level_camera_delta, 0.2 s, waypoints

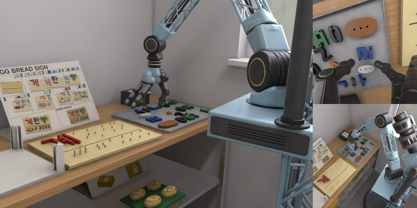R -1 407 1567, 0 100 1, -85 1 -53, 55, tips 0 -40 176, 30 125 157, 0 38 178, -30 125 157. Camera 490, 1 25 97, 100 -3 0

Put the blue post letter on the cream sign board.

R472500536500551501469t500514500i500500500m500486500r500500501
